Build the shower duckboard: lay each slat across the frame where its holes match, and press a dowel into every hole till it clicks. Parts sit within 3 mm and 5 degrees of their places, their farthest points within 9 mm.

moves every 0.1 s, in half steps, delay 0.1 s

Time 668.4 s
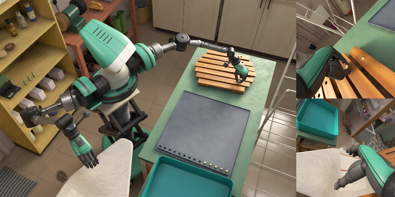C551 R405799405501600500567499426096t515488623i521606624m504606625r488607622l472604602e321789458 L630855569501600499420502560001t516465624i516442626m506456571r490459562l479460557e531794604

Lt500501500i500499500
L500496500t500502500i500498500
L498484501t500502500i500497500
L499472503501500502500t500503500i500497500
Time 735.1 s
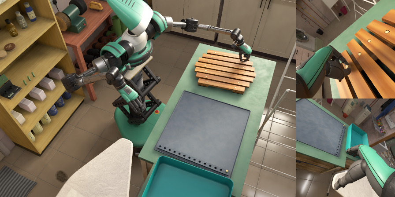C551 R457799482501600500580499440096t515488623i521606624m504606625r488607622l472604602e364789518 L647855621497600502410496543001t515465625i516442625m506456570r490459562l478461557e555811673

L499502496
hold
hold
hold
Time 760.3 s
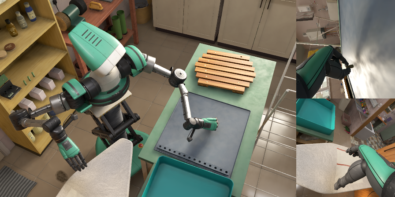C551 R392799402501600500567499426096t515488623i521606624m504606625r488607622l472604602e308789455 L574859487536559573409502542000t515464624i516442626m507456571r490460563l478461557e521818546

hold
hold
Lt500499500i500501500
Lt500500501i500501500
Lt500501500i500499500
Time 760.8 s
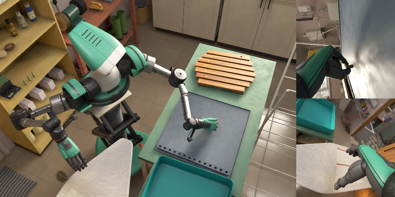C551 R392799402501600500567499426096t515488623i521606624m504606625r488607622l472604602e308789455 L573859487536559573410502543000t515464624i516442626m507456571r490460563l478461557e521818546

Lt500502500i500498500
Lt500502499i500497499
Lt500503500i499497500
Lt500504500i499495500m500500502r500500502l500500501
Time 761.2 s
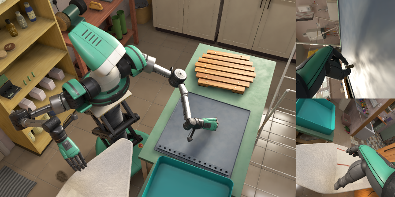C551 R392799402501600500567499426096t515488623i521606624m504606625r488607622l472604602e308789455 L573859487536559573410502543003t515466624i516440625m507456571r490460563l478461557e521818546

Ll500500502
Li500498500r500500502
Lt500501500m499500502r500500502
L500492500t500501500l501500501
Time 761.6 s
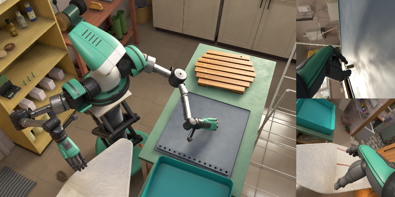C551 R392799402501600500567499426096t515488623i521606624m504606625r488607622l472604602e308789455 L573859487536559573410502543009t515470624i515436625m507456573r490460565l478461559e521818546

L500480500
L501474502495502503500
L500482504487506509500
L501488506479510516500
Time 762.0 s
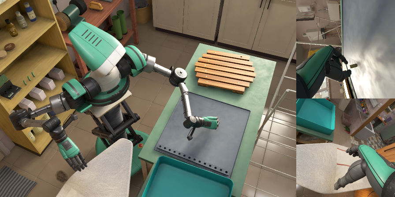C551 R392799402501600500567500426096t515488623i521606624m504606625r488607622l472604602e308789455 L574856487535563570410501544009t515470624i516436626m506456574r490460566l479461559e523816548

L502488508472510520500
L502486508470512521500
L500488509469512523500
L502490508469514523500
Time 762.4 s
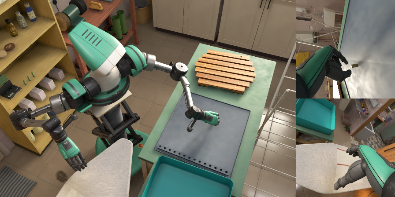C551 R392799402501600500567499426096t515488623i521606624m504606625r488607622l472604602e308789455 L574854488530580552415498552009t515470624i516436626m506456574r490460566l479461559e524815560

L503490510469514523500
L503490510469512523500e503480560
L503490510469512523500
L503488510468512521500
